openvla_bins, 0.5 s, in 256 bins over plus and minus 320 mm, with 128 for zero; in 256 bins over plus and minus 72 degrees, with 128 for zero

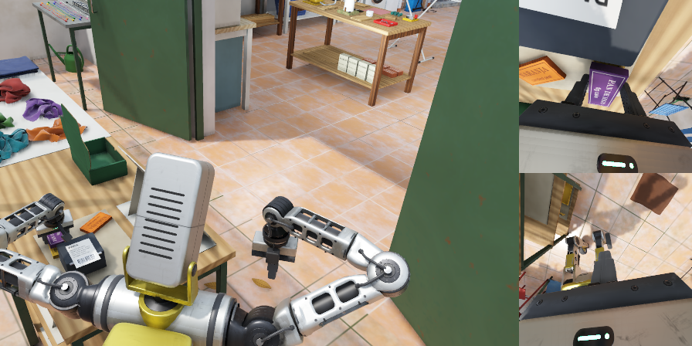R 34 268 1186, -6 84 55, 98 15 -12, 0. L -696 219 1522, -28 57 77, -83 26 -49, 56. Base. Camera 1114, 6 -84 -55

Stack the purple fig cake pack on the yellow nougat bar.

128 128 128 128 128 128 0 128 133 131 128 128 128 166 128 128 128
